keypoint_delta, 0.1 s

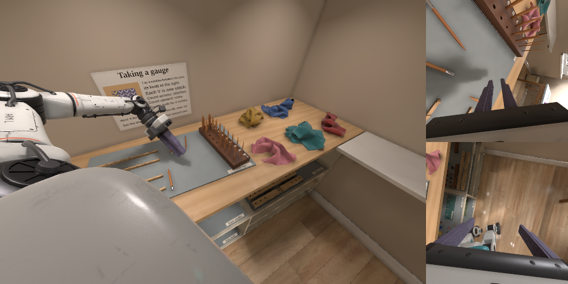R 344 214 -122, 7 99 13, 51 8 -86, 128. L -143 449 444, 62 72 -30, 71 -68 -18, 22. Base. Head 42 41. Camera 545, 0 66 75, 100 0 0

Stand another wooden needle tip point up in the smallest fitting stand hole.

R500500500 L490500495492510498486505488 B500500500 E499500
